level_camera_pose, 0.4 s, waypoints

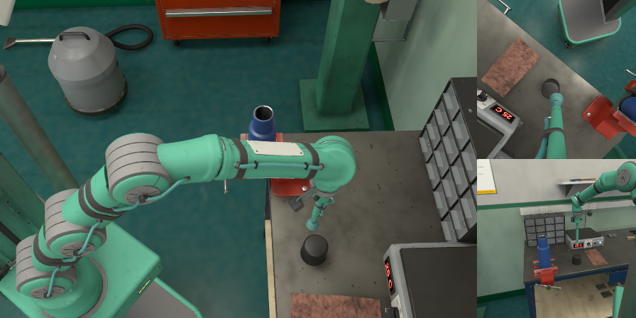R 164 1114 490, -2 100 0, -75 -1 66, 40. Camera 1297, -2 85 53, 100 2 0
R541778373498600500425499566040

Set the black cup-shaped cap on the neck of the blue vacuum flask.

R549793369500600500414500551040
